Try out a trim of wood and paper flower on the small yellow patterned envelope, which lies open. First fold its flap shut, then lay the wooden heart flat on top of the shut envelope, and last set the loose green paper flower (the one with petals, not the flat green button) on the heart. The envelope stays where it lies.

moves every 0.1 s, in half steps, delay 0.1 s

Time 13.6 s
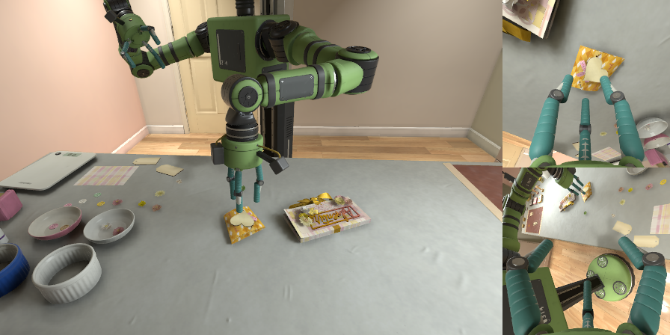C530 R425530464552562442417523449102e384545545 L491591372495599490475489404048e557533408

L510492584472532514500
L508498585474532514500
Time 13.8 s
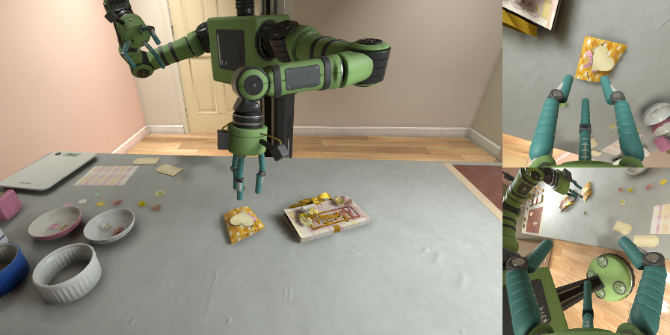C530 R425530464552562442417523449102e384545545 L492589378490598482467480408048e564529411

L508506585474532514500
L507514582474532514500
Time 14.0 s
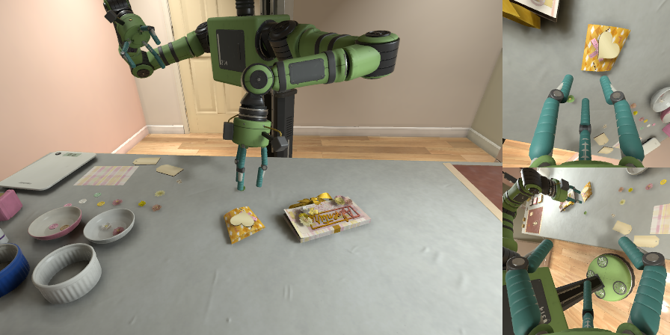C530 R425530464552563442417523449102e384545545 L493589385484595475459470414048e570526414

L500526577474530514500
L494534566476530513500
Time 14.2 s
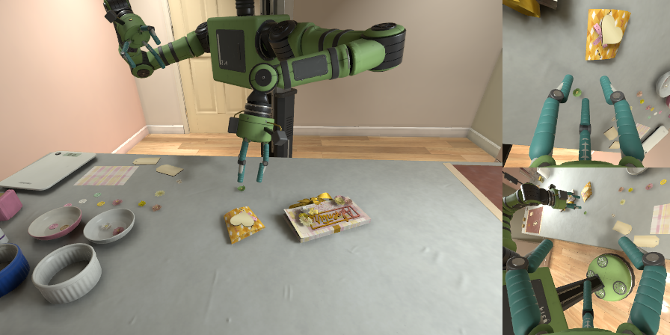C530 R425530464552562442417523449102e384545545 L493590392478592469453462421048e574523417

L490538546480524511500
L488538525485518509500
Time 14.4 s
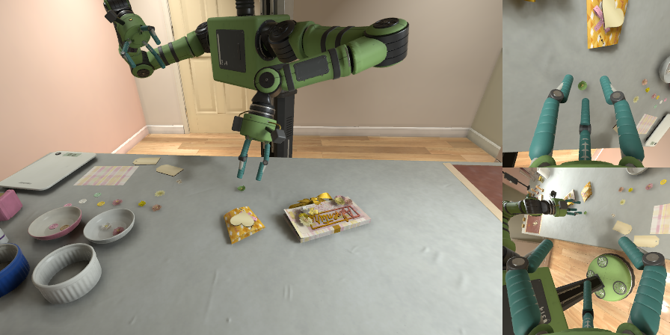C530 R425530464552563442417522449102e384545545 L493592398472589464448454428048e576521419

L489528510491510505500
L492518503497506503500
